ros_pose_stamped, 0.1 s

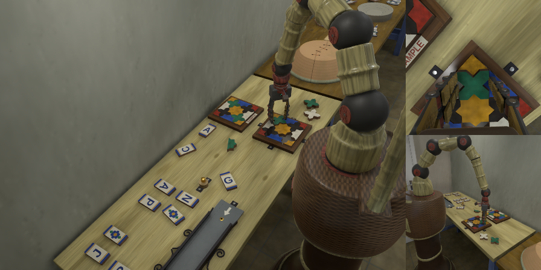R 306 -463 888, -1 1 -100, -91 -42 0, 58. Base. Camera 208 858 1963, 26 -70 -67, -96 -28 -8
pose: {position: {x: 0.3064, y: -0.4631, z: 0.8881}, orientation: {x: -0.843, y: 0.538, z: 0.005, w: 0.001}}
gripper: {position: 0.0579}
base: {forward: 0.0000, left: 0.0000, turn_left: 0.000}

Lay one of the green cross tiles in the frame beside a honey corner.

pose: {position: {x: 0.3064, y: -0.4632, z: 0.8874}, orientation: {x: -0.843, y: 0.538, z: 0.005, w: 0.000}}
gripper: {position: 0.0730}
base: {forward: -0.0001, left: -0.0001, turn_left: 0.000}
